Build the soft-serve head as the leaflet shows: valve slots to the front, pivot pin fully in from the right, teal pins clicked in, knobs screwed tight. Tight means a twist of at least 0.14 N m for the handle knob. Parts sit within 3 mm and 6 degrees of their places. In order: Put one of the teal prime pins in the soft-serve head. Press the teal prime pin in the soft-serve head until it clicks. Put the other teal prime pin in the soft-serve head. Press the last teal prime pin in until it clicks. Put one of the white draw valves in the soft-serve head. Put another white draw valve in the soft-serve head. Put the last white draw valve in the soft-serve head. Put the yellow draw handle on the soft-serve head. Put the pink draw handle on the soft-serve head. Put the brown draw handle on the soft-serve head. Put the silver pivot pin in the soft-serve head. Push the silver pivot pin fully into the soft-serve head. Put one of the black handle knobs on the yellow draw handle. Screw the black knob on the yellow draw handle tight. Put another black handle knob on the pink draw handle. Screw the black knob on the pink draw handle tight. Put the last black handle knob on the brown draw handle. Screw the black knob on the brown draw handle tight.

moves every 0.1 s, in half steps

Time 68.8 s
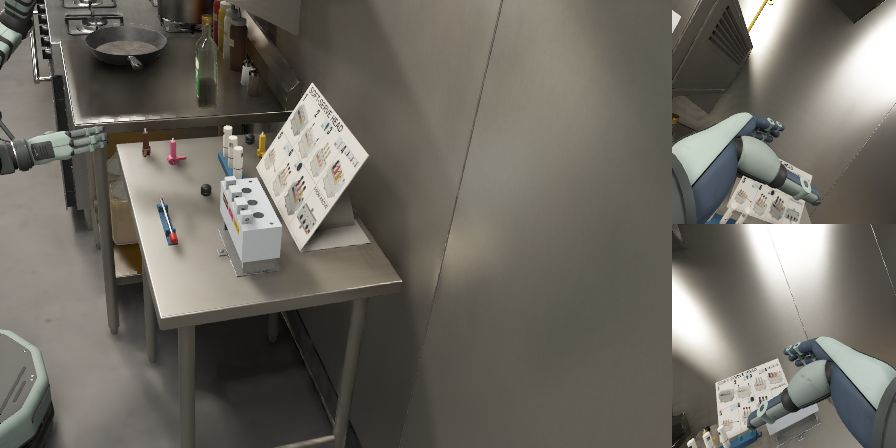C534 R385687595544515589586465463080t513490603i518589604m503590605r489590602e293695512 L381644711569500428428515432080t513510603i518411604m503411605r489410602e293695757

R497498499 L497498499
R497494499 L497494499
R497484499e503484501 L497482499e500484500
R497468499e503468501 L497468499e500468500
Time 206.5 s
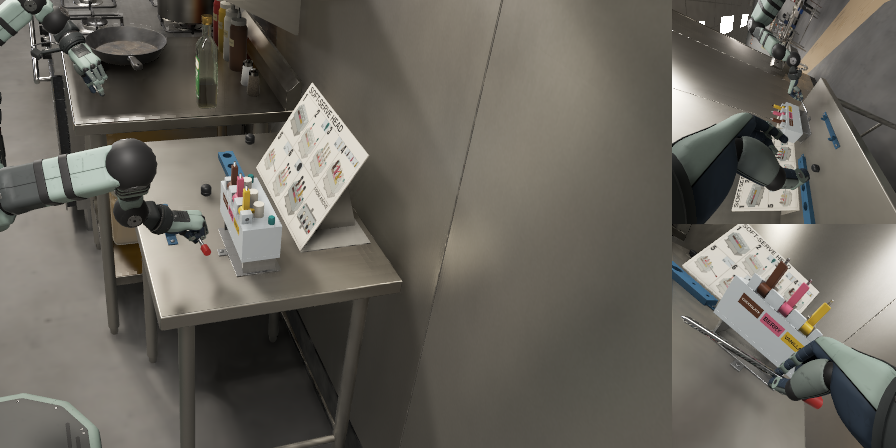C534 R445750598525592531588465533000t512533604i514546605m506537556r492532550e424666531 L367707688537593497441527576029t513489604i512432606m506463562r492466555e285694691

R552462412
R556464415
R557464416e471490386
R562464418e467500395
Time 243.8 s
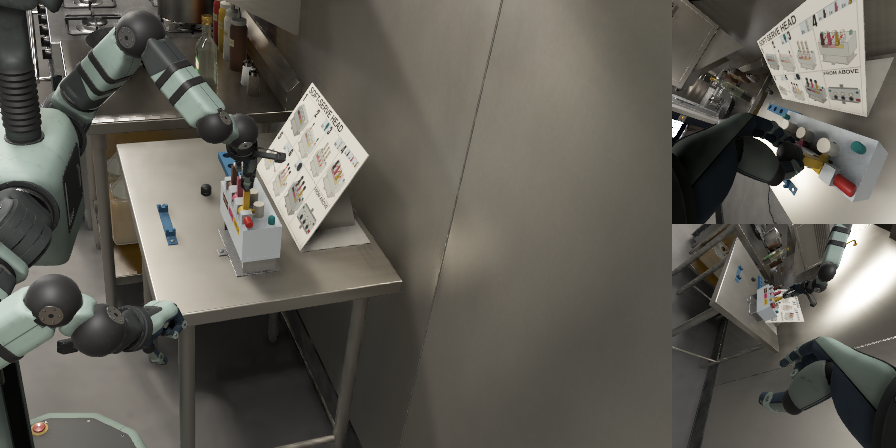C534 R452708468533592519521473594028t513511604i513567606m505537562r492534555e379696430 L470717609500600500490500400020t513478604i520446605m504444605r492466552e416632597

L495496503500608500500t500488497i499508498m501506498r500500498
L497498504500608500500t499491498i499506499m501505499r500500498
L499498503500608500500t499494499i499505499m501503499r500500498
L499498503498608501500t499495499i499504499r500499498
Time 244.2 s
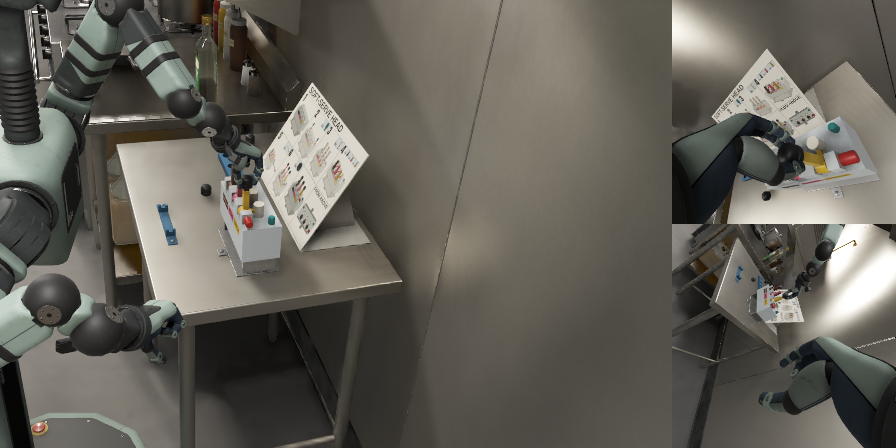C534 R452708468533592519521473594028t513511604i513567606m505537562r492534555e379696430 L470717609499600501422500438022t513480605i520446605m505444605r492466550e404623611

L499500503498608501500t499496499i500503499m500502499r500499499
L497500504498608501500t499496499i500502499r500499500
L497498504500608500500t499497500i500501500m500501500r500500502
L499498503500608500500
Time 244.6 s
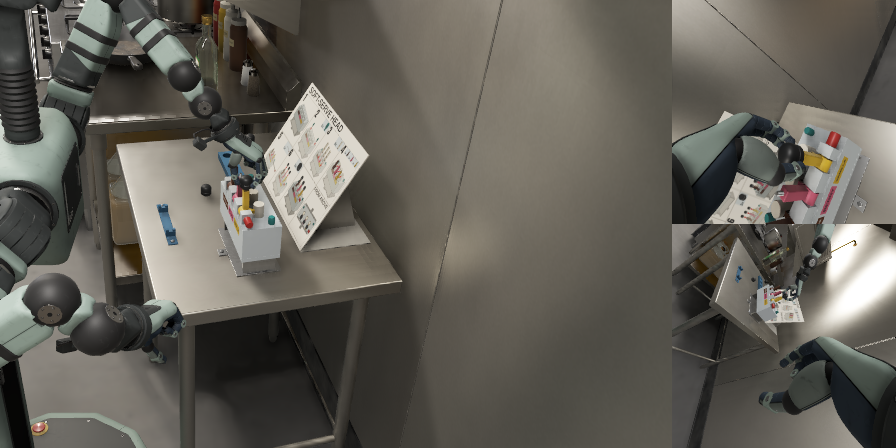C534 R452708468533592519521473594028t513511604i513567606m505537562r492534555e379696430 L470717609500600501401499512023t513481605i520445605m505444605r492466550e396625637

L499498503498608501500t499492498i499504499m500503499
L499500503498608501500t499493498i499504499m500503499
L499500503498610501500t499495499i499503499m500502499
L499498503500610500500t499497499
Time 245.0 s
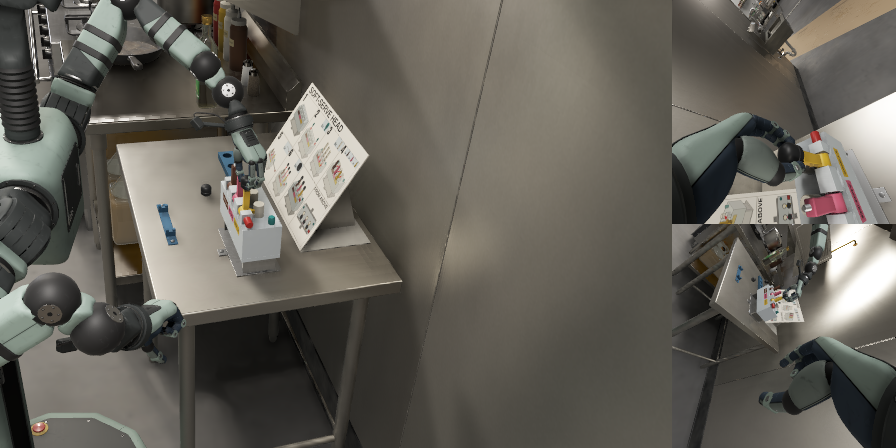C534 R452708468533592519521473594028t513511604i513567606m505537562r492534555e379696430 L470717609500600500439500579023t513480605i520445605m505444605r492466551e397634652

L499498503500608500500t499495499
L498498501500608500500t499493498m500503499
L498498501498610501500t499490498i500504499m500504499r500499499
L496498502498610501500t499489498i500505499r500499498
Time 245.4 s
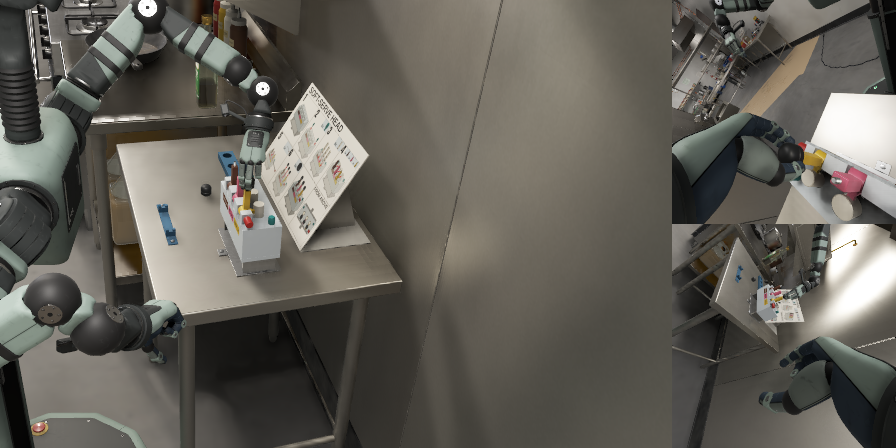C534 R452708468533592519521473594028t513511604i513567606m505537562r492534555e379696430 L470717610500600500515500599022t513480604i520445605m505444605r492465550e409639648

L496498500500608500500m500505498
L496498500500608500500r500499498
L496498500501608502500t499493498i499504499m500504498r500499498
L496498502501606502500t499495499i499503499m500503499r500500499
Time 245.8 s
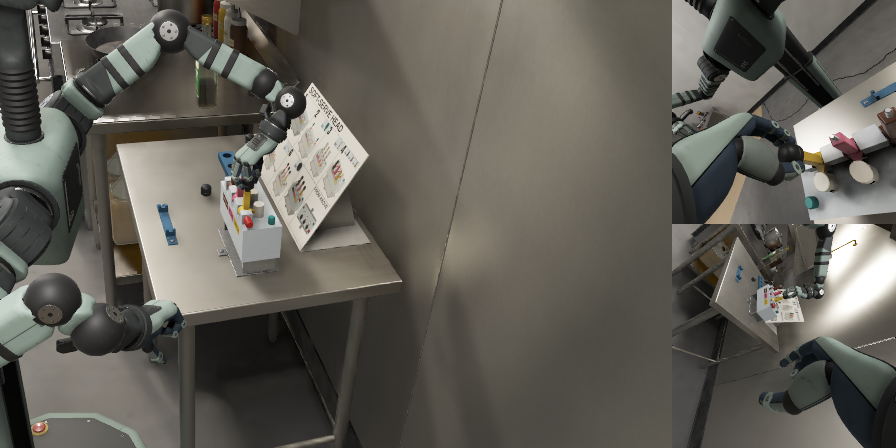C534 R452708468533592519521473594028t513511604i513567606m505537562r492534555e379696430 L470717609500600500581500558022t513480605i520446605m506444605r492464548e423643634

L496498502501606502500t499496499m500502499r500501501
L496498502500608500500t499497500i500502500r500501502e526504401
L496498502500608500500t499497499m500501500r500501503
L496498500500608500500t499496499
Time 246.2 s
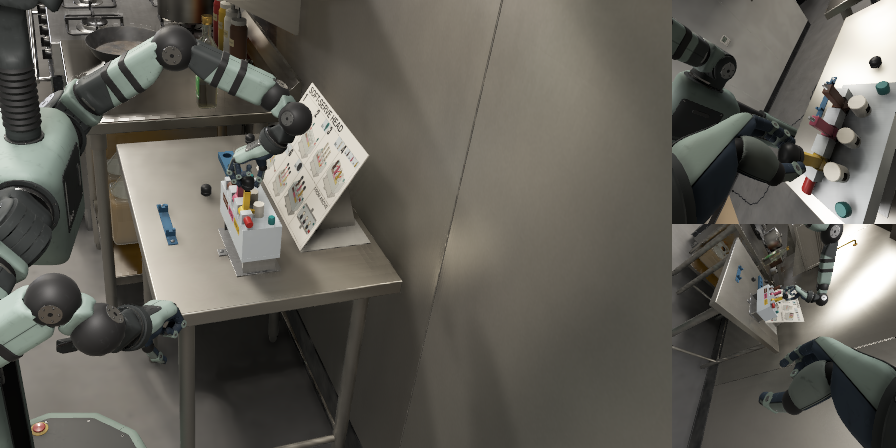C534 R452708468533592519521473594028t513511604i513567606m505537562r492534555e378696430 L470717610500600500600500492023t513481605i520445606m506444605r492465549e429644613

L496500502500600500500t499496499
L496498502500562500500t499497499i499502499r500500502
L496498502500522500500
hold
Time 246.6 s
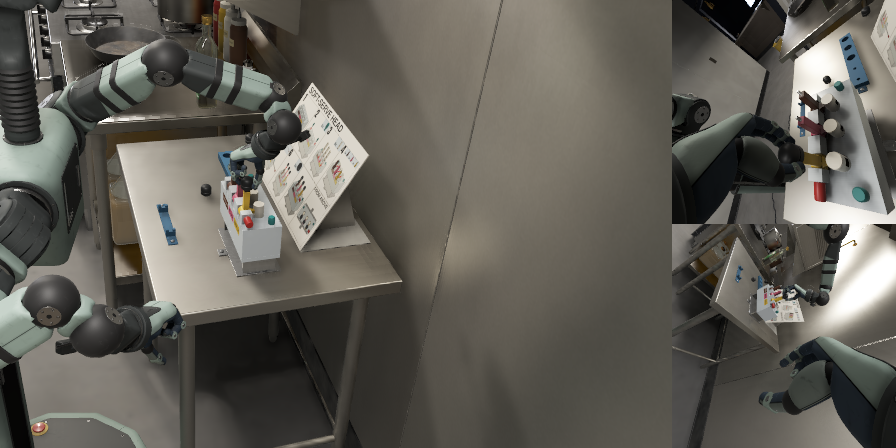C534 R452708468533592519521473594028t513511604i513567606m505537562r492534555e379696430 L470717609500600500585500447024t513481604i520445606m506443606r492465552e428645596

L497500506500500500500t500494499i500503499m500503499
L496498502t500490498i499505499m500505498r500500499
Lt501485496i499507498m500507497r500500498
Lt501488498i499506499m500505498
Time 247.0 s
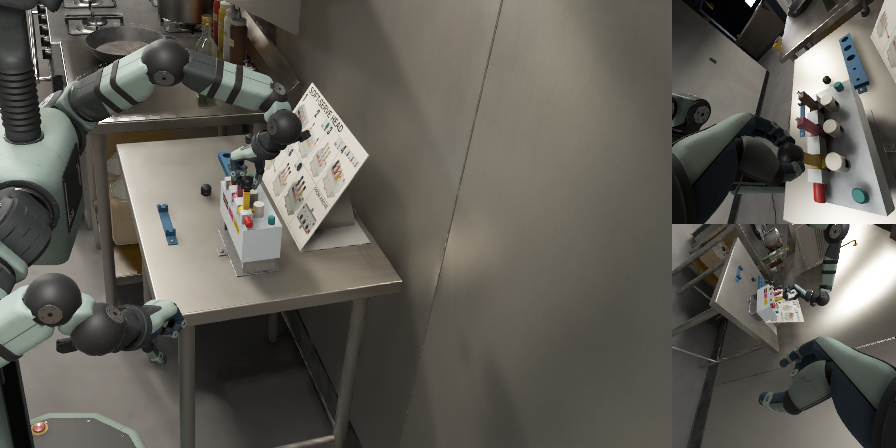C534 R452708468533592519521473594028t513511604i513567606m505537562r492534555e379696430 L470717609500600500585500447022t513479604i520446605m506444605r492465551e428645596

Lt500497500i500502500m500502500r500500501
Lt500502500i500499500m500499500
hold
L497498504498498501500t500502500i500499500m500499500
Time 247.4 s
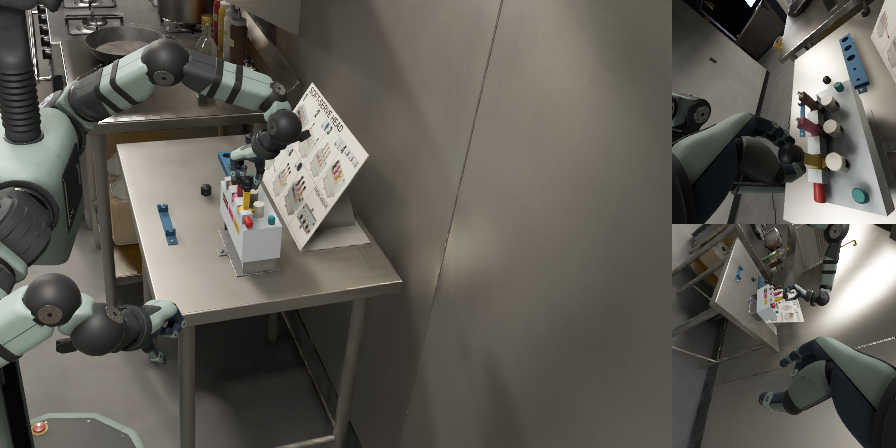C534 R452708468533592519521473594028t513511604i513567606m505537562r492534555e379696430 L470717609500600500585500447025t513482604i520444606m506443605r492465552e428645596

L496498502500496500500i500498500m500499500
L496500502500488500500t500503500i500497500m500496500
L496502502500454500500t500503500i500496500
L497500504499414498500t500502500
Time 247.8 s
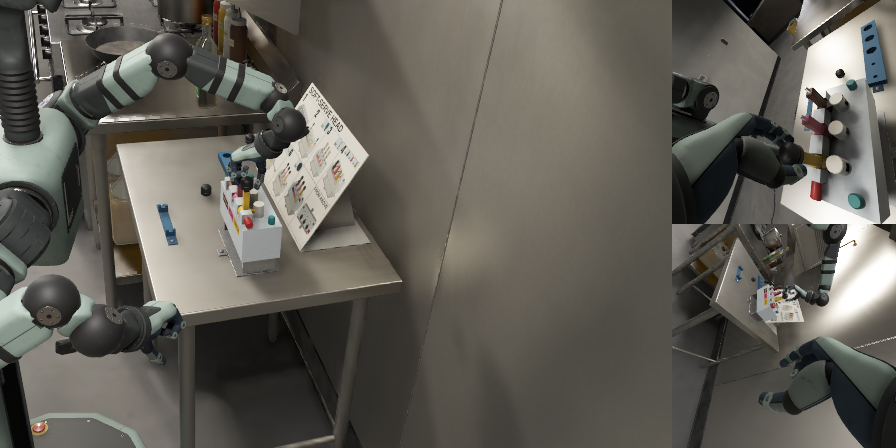C534 R452708468533592519521473594028t513511604i513567606m505537562r492534555e379696430 L470717609500600500595500469032t513484604i520441606m506439606r492465552e429644603

L497500504499396498500t500500499
L496498505500392500500t500499500m500499500
L496498502500392500500i500497500r500501501
L497498499499392498500r500501502
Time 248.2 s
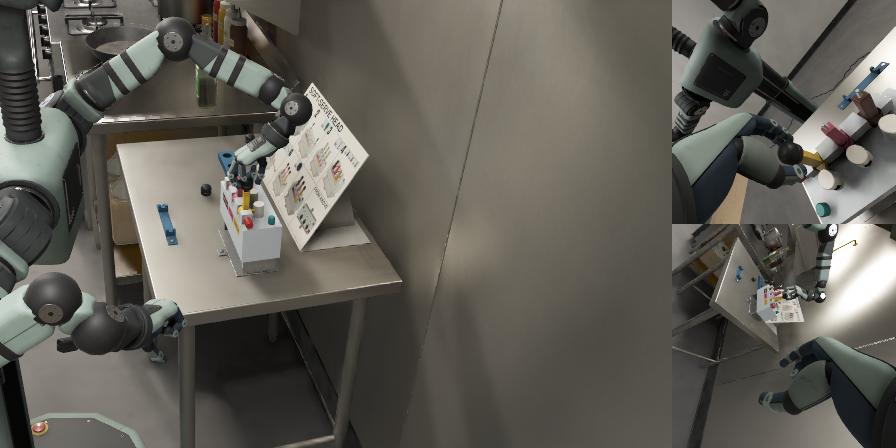C534 R452708468533592519521473594028t513511604i513567606m505537562r492534555e379696430 L470717610500600500588500547033t513484604i520439606m506438606r492466553e427644626

L496498500499392498500r500501503
L496498502500392500500r500500502
L497498504500394500500
L497500504499394498500
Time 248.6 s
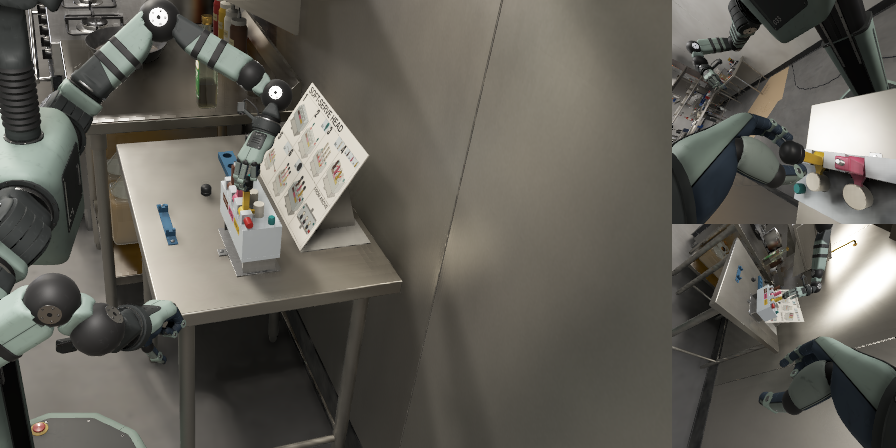C534 R452708468533592519521473594028t513511604i513567606m505537562r492534555e378696430 L470717609500600500528500596033t513484604i520437606m506438606r492466555e416641643

L496500502499392498500e428484560
L496498502500392500500
L498498501502392499500
L498498501501392497500
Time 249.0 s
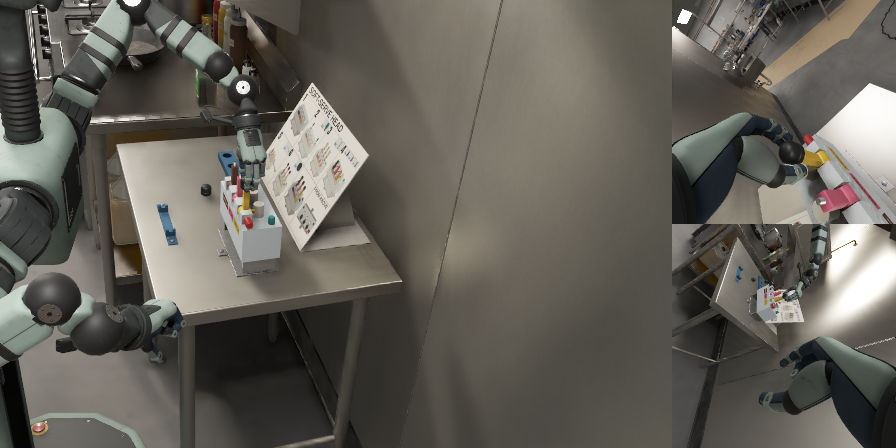C534 R452708468533592519521473594028t513511604i513567606m505537562r492534555e379696430 L470717609499600500451499587033t513484604i520437606m506438606r492466555e401637652

L498500501501392497500
L499500503502392499500e475468475
L501498502502392499500
L500498500501392497500
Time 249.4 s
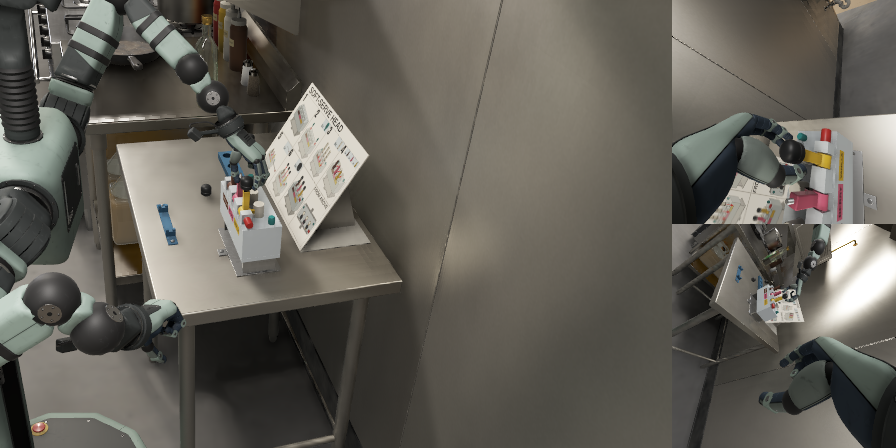C534 R452708468533592519521473594028t513511604i513567606m505537562r492534555e379696430 L470717610499600501403499526033t513484604i520437606m506438606r492466555e395630647

L500498500501392497500
L498498501499392498500
L498498501499392498500
L498500501499390498500
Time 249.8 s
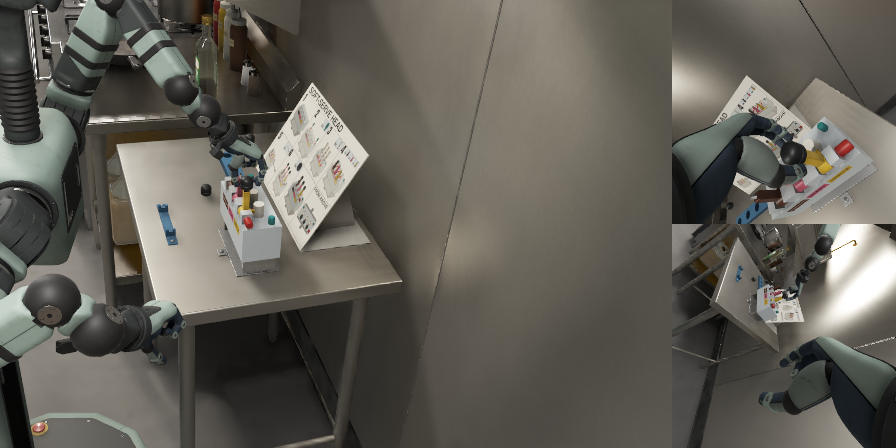C534 R452708468533592519521473594028t513511604i513567606m505537562r492534555e379696430 L470717609499600500414499450033t513484604i520437606m506438606r492466555e400622621

L499500503501390497500
L499500503501390497500
L498498501499390498500
L498498501499392498500
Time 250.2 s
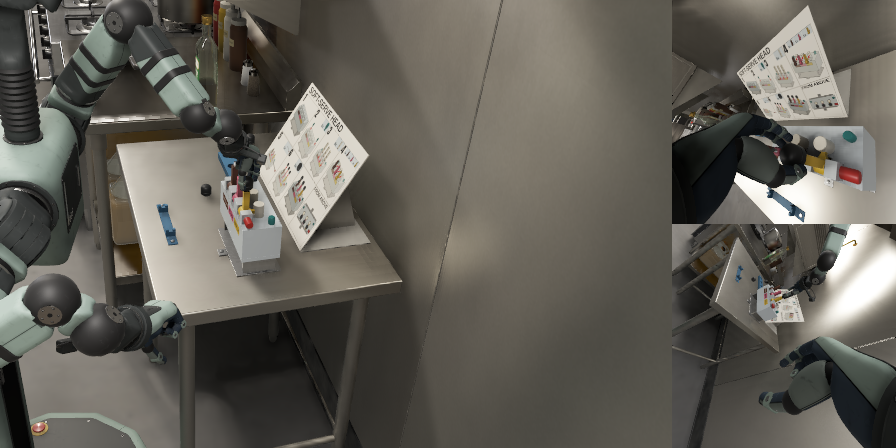C534 R452708468533592519521473594028t513511604i513567606m505537562r492534555e379696430 L470716609500600500477500403033t513484604i520437606m506438606r492466555e410627601

L496500502500392500500
L496502500500400500500
L497500499500438500500
L496500502500478500500
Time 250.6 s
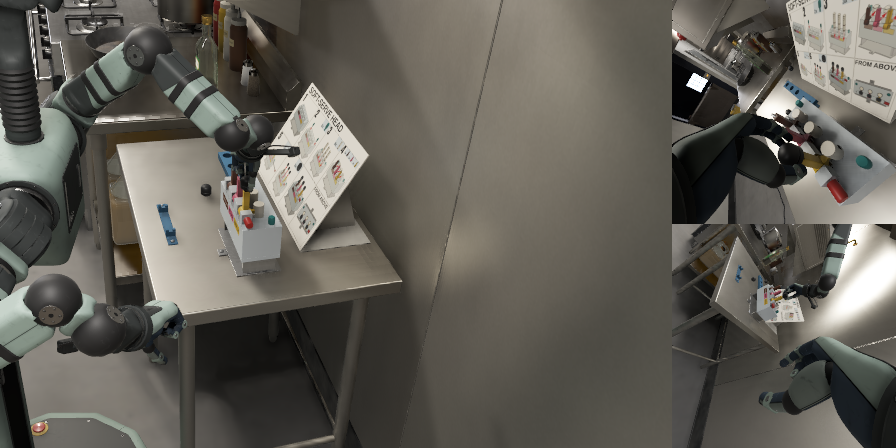C534 R452708468533592519521473594028t513511604i513567606m505537562r492534555e379696430 L470717609500600500534500406033t513484604i520437606m506438606r492466555e420638592

L495498503
hold
Lt500498500i500504500m500503500
L499502503t500495500i500507500m500506500
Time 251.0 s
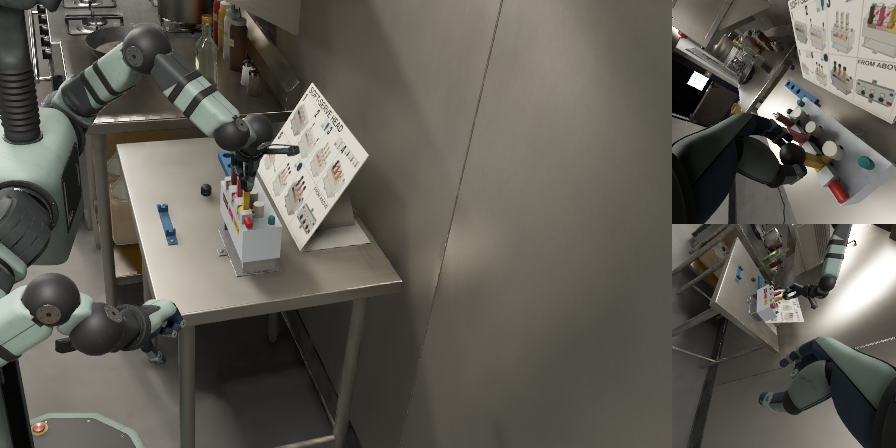C534 R452708468533592519521473594028t513511604i513567606m505537562r492534555e379696430 L470716609500600500534500406033t513483604i520438606m506438606r492466555e420638591

hold
Lt500495500
Lt500491498i499506498m499505498
Lt501481494i498510497m499509496r500500498
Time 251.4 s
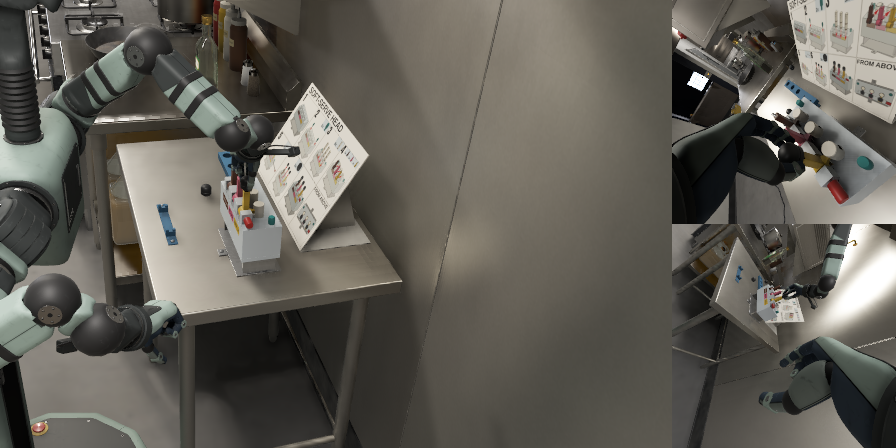C534 R452708468533592519521473594028t513511604i513567606m505537562r492534555e379696430 L470717609500600500534500406023t513479604i520444605m505443605r492466555e421638592

L496500502500502500500t502478492i498511496m499511495
L496500502500504500500t502482494i499509497m500509496r500500497
L496498502500512500500t501483495i499510497m500510496
L497498504500548500500t501484496i499509498m500509497r500500498
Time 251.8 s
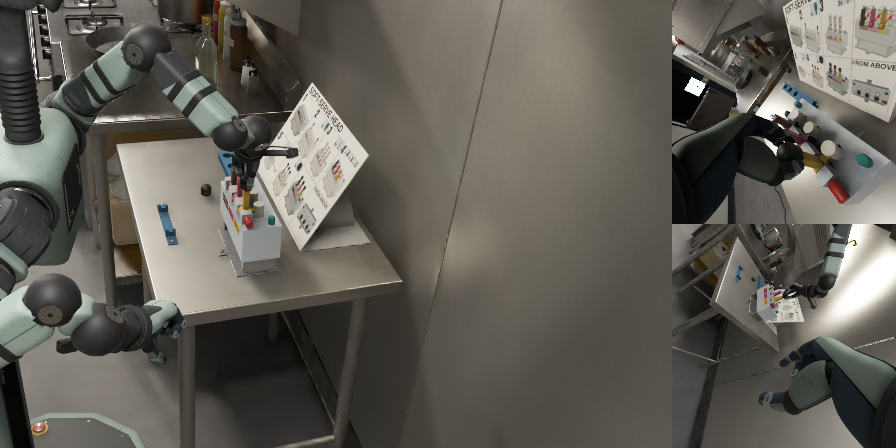C534 R452708468533592519521473594028t513511604i513567606m505537562r492534555e379696430 L470717609500600500526501403020t513478604i520446605m505444605r492466552e420637592

L497498504500586500500i499508498r500500498
L495496503498604501500t500486496i499507498m500507498r500500498
L495496503498608501500t500490498i499505499m500505499r500500498
L497498504500608500500t499493498i499504499m500504499r500500498e451460573
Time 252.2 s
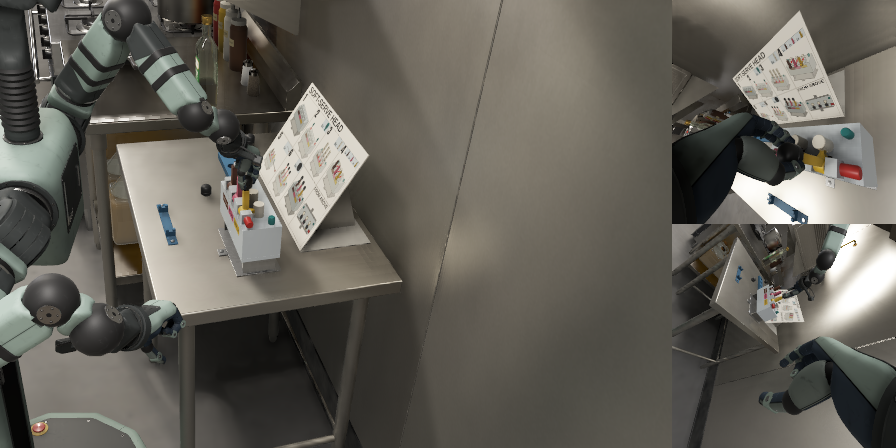C534 R452708468533592519521473594028t513511604i513567606m505537562r492534555e379696430 L470717609499600500461500408021t513478604i520446605m505444605r492466550e409627602

L499498503499608498500t499495499i500503499m500503499r500499498
L499500503498608501500t498496499i500502499
L499500503498608501500t498496499m500502499r500499500
L496498502498608501500t498495499r500500501
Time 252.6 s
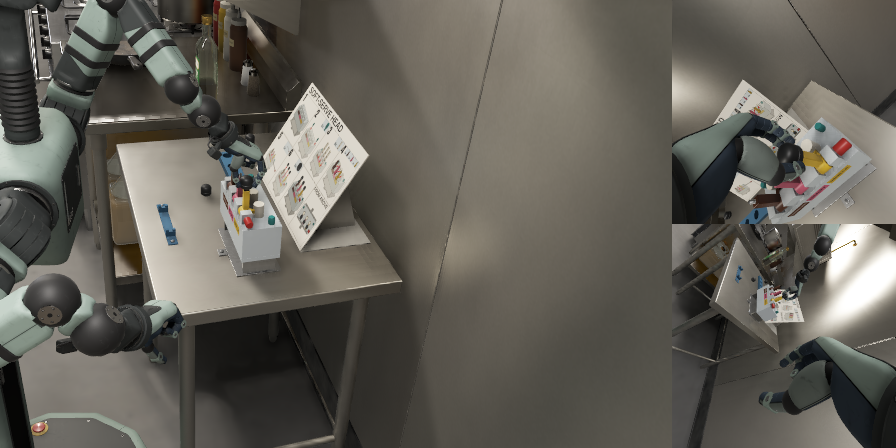C534 R452708468533592519521473594028t513511604i513567606m505537562r492534555e379696430 L470717609499600500404499473023t513480604i520445605m505443605r492465548e400622623

L497498504500608500500t499491498i499503500m500504499
L499498503500608500500t499487497i499505499m500506498r500499500
L499498503498608501500t500485496i499507499m500507498r500499499
L499498503498608501500t499487497
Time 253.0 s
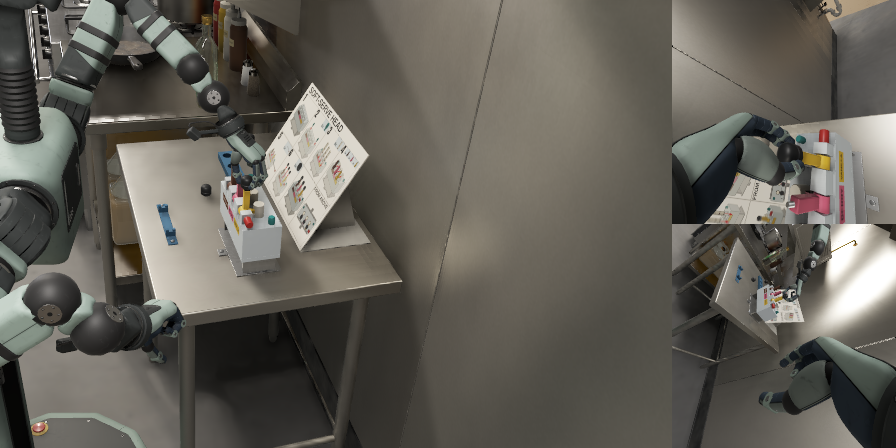C534 R452708468533592519521473594028t513511604i513567606m505537562r492534555e379696430 L470717609500600500413500549021t513478604i520445605m505443605r492464548e395630648

L499498503498610501500t499490498i499505499m500506499r500499498
L499498503500610500500t499492498i499504499m500505499
L499498503500608500500t499494499i500503499m500504499
L497498504500608500500t498495499i500502499m500503499r500501501
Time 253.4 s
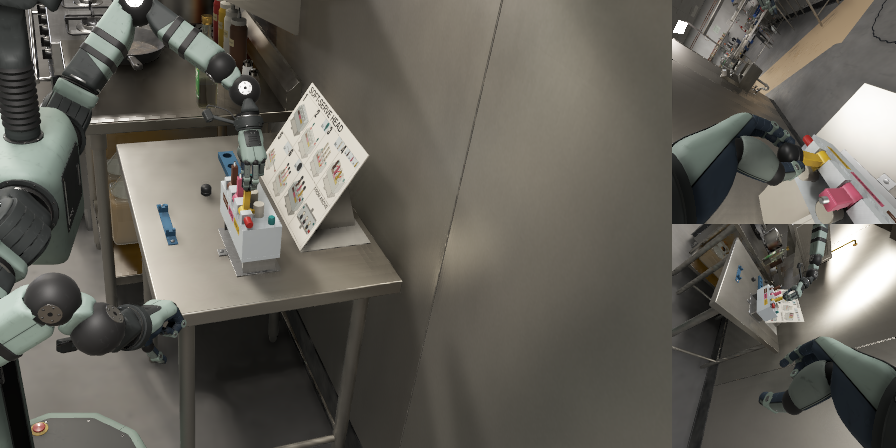C534 R452708468533592519521473594028t513511604i513567606m505537562r492534555e379696430 L470717609500600500465500594022t513479605i520446606m505444606r492463547e402637652

L496498502500608500500t498496499i500501500m500502499r500501503
L498500501501608502500t499496499r500502504
L497500499501608502500t499497499
L496498500499608503500r500501503
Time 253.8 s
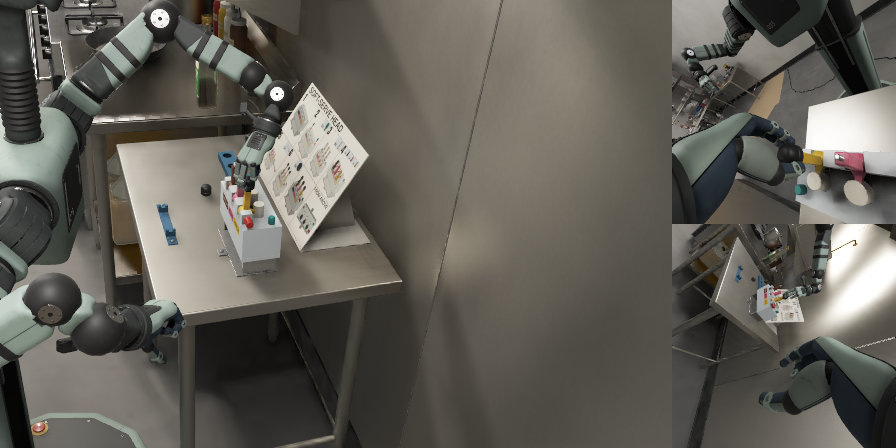C534 R452708468533592519521473594028t513511604i513567606m505537562r492534555e379696430 L470717609500600500552500585023t513480605i520445606m505443606r492466551e417641641

L496498502499608503500
L496498502500608500500t499497500m500502500r500500502
L496498502500608500500
L496498502500608500500t500496499m500502499e526504401
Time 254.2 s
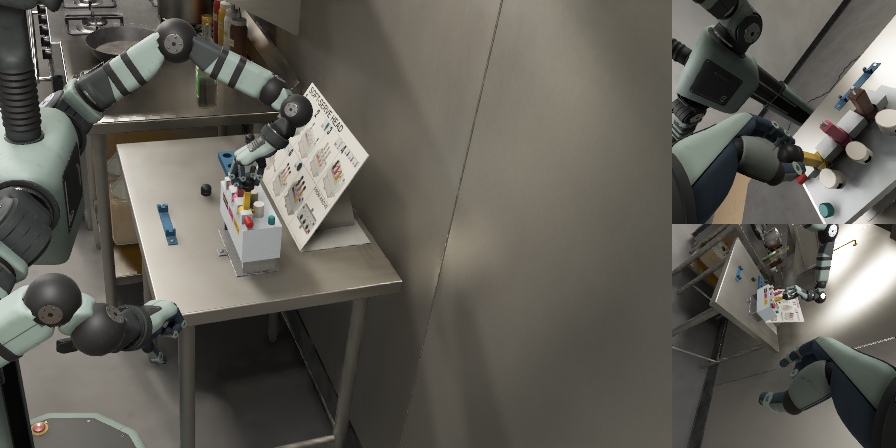C534 R452708468533592519521473594028t513511604i513567606m505537562r492534555e378696430 L470717610500600500598500522023t513481605i520445606m505443606r492466553e428645625

L496500502500606500500
L496498500500606500500t499497499
L496498502500600500500
L496498502500564500500t499494499
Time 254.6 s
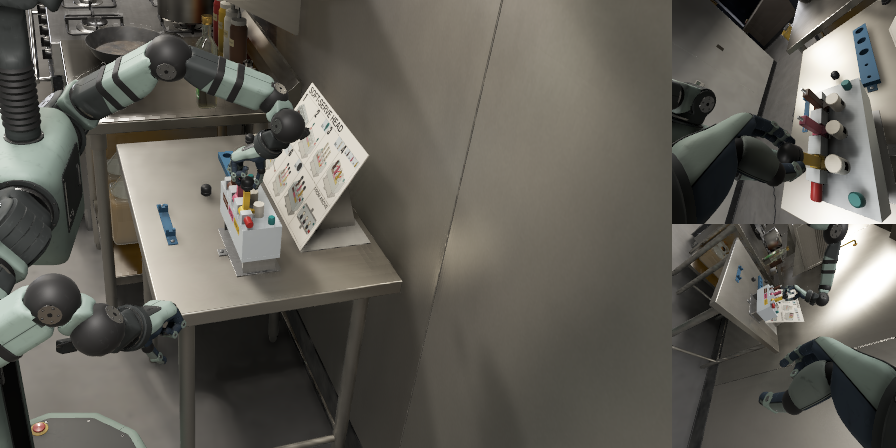C534 R452708468533592519521473594028t513511604i513567606m505537562r492534555e378696430 L470717609500600500587500451023t513480604i520445606m505443605r492466553e428644600

L496498502500524500500t499492499i500503499m500503499r500500499
Lr500500498
Lt499494499m500504499
Lt498495499i499502499m500503499r500500498
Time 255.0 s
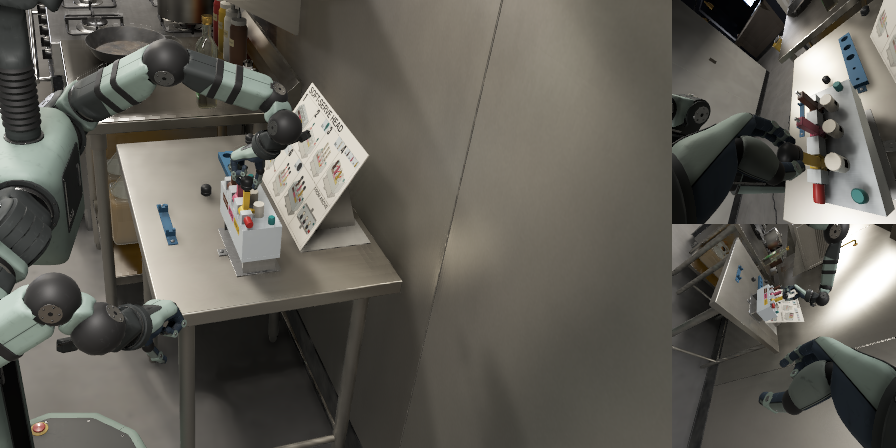C534 R452708468533592519521473594028t513511604i513567606m505537562r492534555e379696430 L470717610500600500585500447022t513479605i521445606m505443605r492466551e428645596

Lt498496499
L495496498t499497499i499501500m500502500r499500500
L493496499r500500501
Lr500500502
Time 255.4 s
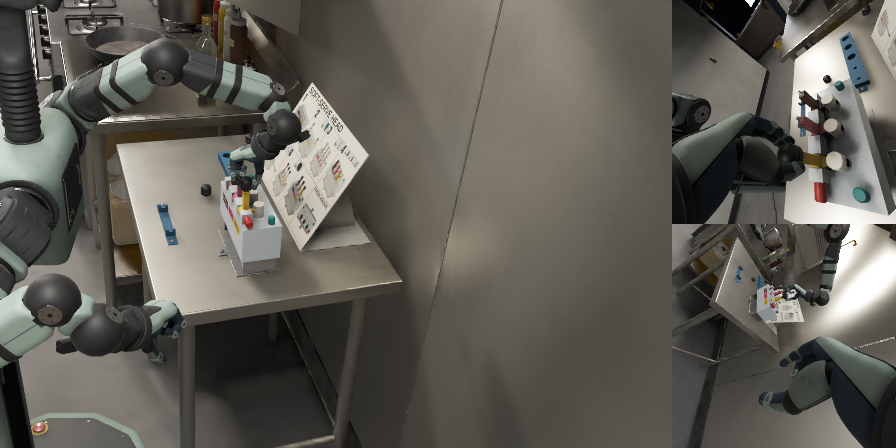C534 R452708468533592519521473594028t513511604i513567606m505537562r492534555e378696430 L470717609500600500585500447023t513480605i520444606m505443606r491466551e428645596

Lt499497499
hold
Lt499498500r500500501
Lt500499500i500501500m500501500
L496496502t500499500i500500499m500501500r500500499
Lt500500499i500499500m500499500r500500499
Lt500501500i500499500
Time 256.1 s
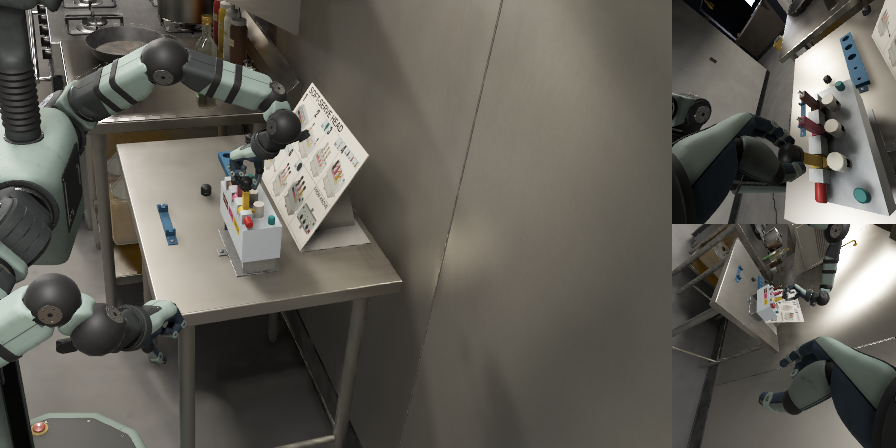C534 R452708468533592519521473594028t513511604i513567606m505537562r492534555e378696430 L470717609500600500585500447025t513481605i520444606m505442606r492466552e428644596

L496498502500498500500i500499501m500498500
L496498502500496500500t500501500i500498500
L496500502500476500500t500504500i500496500m500495500
L496500502500436500500t500503500i500494499m500496499r500500502
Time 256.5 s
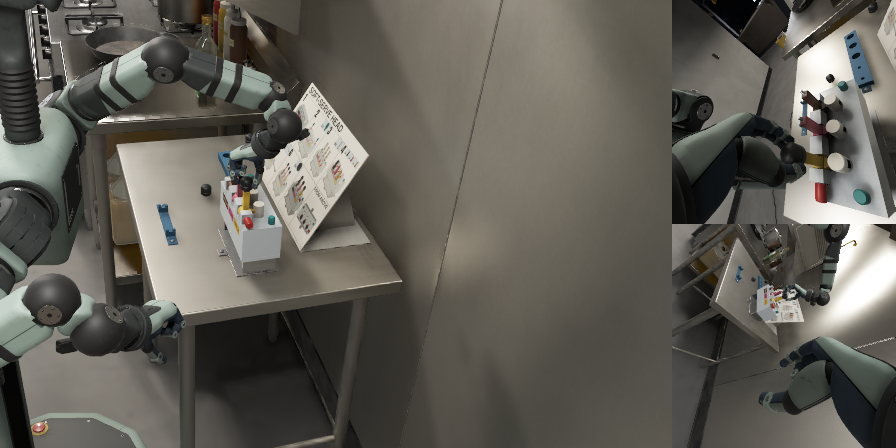C534 R452708468533592519521473594028t513511604i513567606m505537562r492534555e378696430 L470716609500600500587500450028t513482604i520442606m505441606r492466552e428644599

L497500504500404500500t500502500r500500503
L498500505500394500500i500498499
L497500504499392498500t500499500
L496498500499392498500
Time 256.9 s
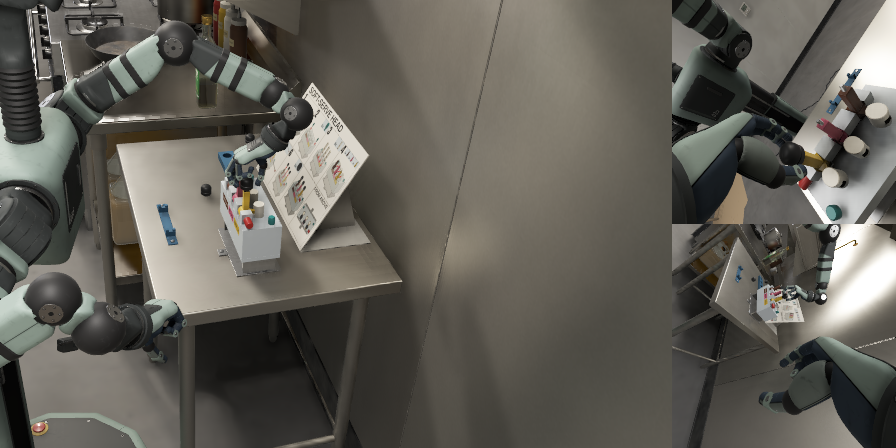C534 R452708469533592519521473594028t513511604i513567606m505537562r492534555e379696430 L470717609500600500596500526034t513484604i520438605m505437605r492466555e428644623

L495496498500392500500m500501500
L496498500500394500500r500501501
L497498504499394498500
L497500504499392498500
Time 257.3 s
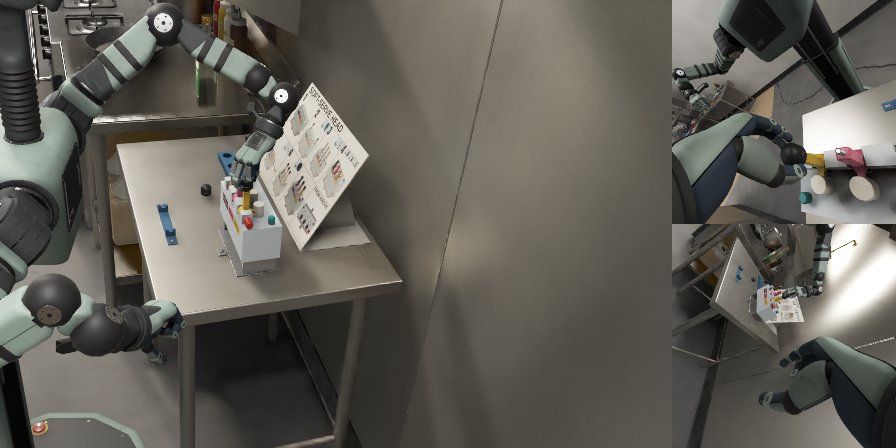C534 R452708468533592519521473594028t513511604i513567606m505537562r492534555e378696430 L470716609500600500549500587033t513484604i520438605m505438605r492466555e418641641

L497500504500392500500
L496498502502392499500e430484555
L498498501502392499500
L498498501501392497500
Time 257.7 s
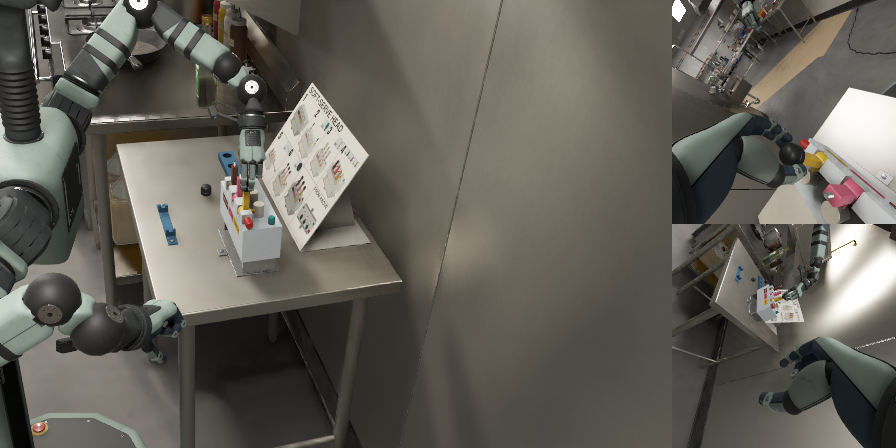C534 R452708468533592519521473594028t513511604i513567606m505537562r492534555e378696430 L469716609499600501471499596033t513484604i520438605m505438605r492467556e403637652

L498498501501392497500
L499498503501392497500
L501500502499392498500
L500498500499392498500
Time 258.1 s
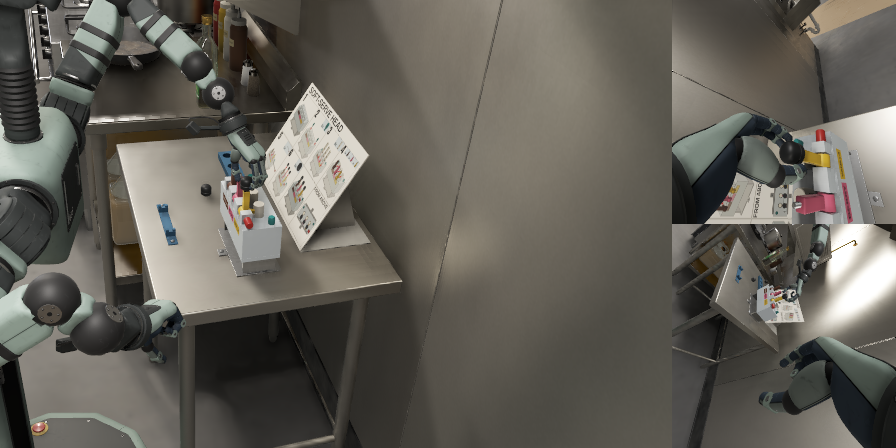C534 R452708468533592519521473594028t513511604i513567606m505537562r492534555e379696430 L469716609499600500416499555033t513484604i520438605m505438605r492467556e394631649

L498498501502392499500
L498498501502392499500
L500498500501392497500
L500500500499392498500
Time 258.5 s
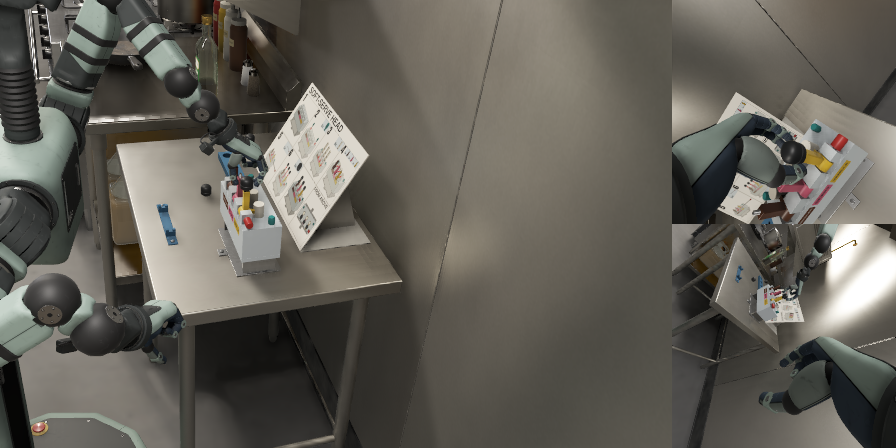C534 R452708468533592519521473594028t513511604i513567606m505537562r492534555e379696430 L469716609499600501405499469033t513484604i520438605m505438605r492467556e399622624

L499500503499390498500
L497500504499390498500
L498500501501390497500
L498500501501392497500
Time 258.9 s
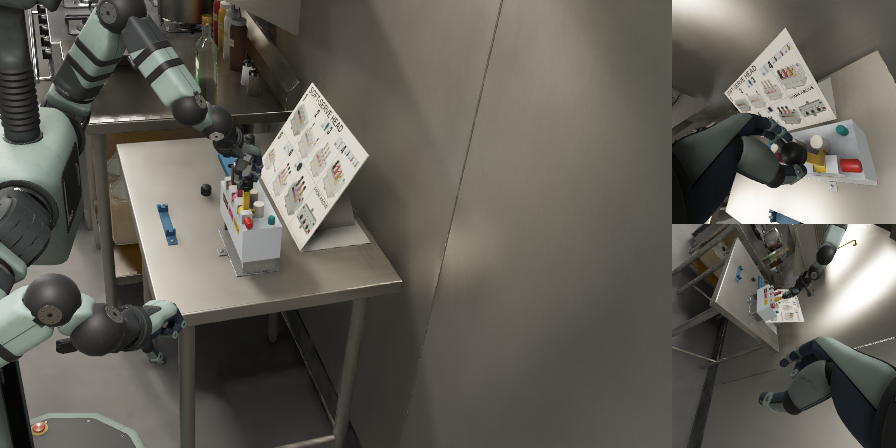C534 R452708468533592519521473594028t513511604i513567606m505537562r492534555e379696430 L470716609500600500456500410033t513484604i520438605m505438605r492467556e408625602

L498500501500392500500
L496498502500392500500
L496500500500412500500
L497500499499454498500
